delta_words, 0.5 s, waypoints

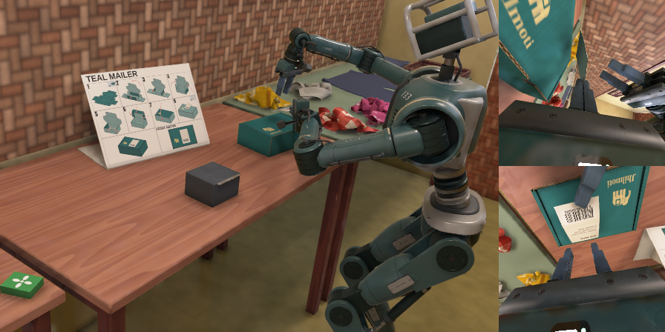R 180 530 1887, -16 98 10, -65 -3 -76, 35. L 221 579 1823, -21 14 97, -13 -98 12, 0. Base. Camera 723, 4 41 91, 99 -10 0

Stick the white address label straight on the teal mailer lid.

R right 0 L right 4 down 1 away 12 tipaway 0 open 1 B500500500
